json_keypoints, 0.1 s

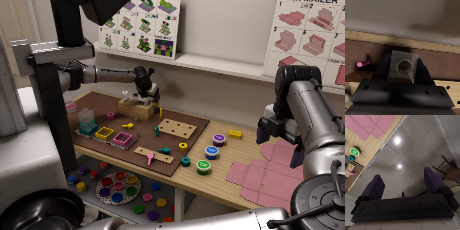R 560 -187 327, 0 0 -100, 0 -100 0, 94. L 618 632 90, 45 28 -85, 53 -85 0, 54. Base. Camera 70 -513 728, 44 74 -51, 87 -50 1
{"right": {"points": [560.3, -187.2, 446.5, 560.3, -130.2, 326.5, 560.3, -244.2, 326.6]}, "left": {"points": [564.3, 598.5, 191.9, 637.5, 600.4, 90.0, 598.4, 663.0, 89.7]}, "base": [0.0, 0.0, 0.000]}

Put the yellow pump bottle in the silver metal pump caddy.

{"left": {"points": [564.1, 598.7, 191.7, 636.7, 601.8, 89.8, 599.0, 662.0, 89.6]}, "base": [0.0, 0.1, 0.000]}
